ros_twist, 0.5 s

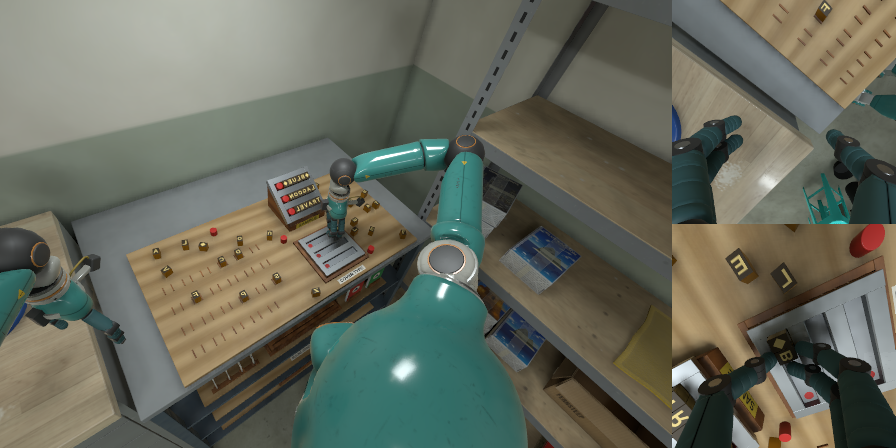R 389 -379 900, 1 0 -100, -79 61 -1, 14, tips 0 -16 145, 12 20 147, -12 10 144. L 525 220 1032, 0 0 -100, -94 -33 0, 93, tips 0 56 145, 12 -54 147, -12 -54 147. Base. Camera 82 196 1657, 30 -59 -75, -80 -58 14

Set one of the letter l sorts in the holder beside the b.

right_twist: {linear: {x: -0.007, y: -0.008, z: 0.056}, angular: {x: 0.01, y: 0.01, z: -0.12}}
right_gripper: {position: 0.028}
right_thumb: {thumb_x: 0.000, thumb_y: -0.011, thumb_z: 0.001}
right_index: {index_x: 0.000, index_y: 0.001, index_z: 0.000}
right_middle: {middle_x: 0.000, middle_y: 0.019, middle_z: 0.005}
left_twist: {linear: {x: 0.000, y: 0.000, z: 0.000}, angular: {x: 0.00, y: 0.00, z: 0.00}}
left_gripper: {position: 0.093}
left_thumb: {thumb_x: 0.000, thumb_y: 0.000, thumb_z: 0.000}
left_index: {index_x: 0.000, index_y: 0.000, index_z: 0.000}
left_middle: {middle_x: 0.000, middle_y: 0.000, middle_z: 0.000}
cmd_vel: {linear: {x: 0.000, y: 0.000}, angular: {z: 0.000}}
